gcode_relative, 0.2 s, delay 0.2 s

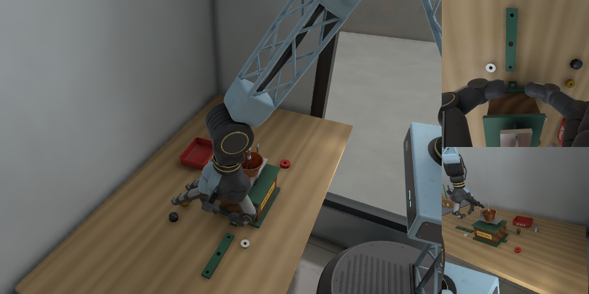R 588 291 117, 10 0 -100, 99 -12 10, 26, tips 0 -26 158, 30 125 157, 0 24 160, -30 121 160. Camera 366 763 767, 32 -70 -63, -93 -37 -6

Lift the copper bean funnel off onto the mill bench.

G91 G1 X-3.2 Y-36.0 Z30.6 A0.0 B1.1 C0.0 S26.4
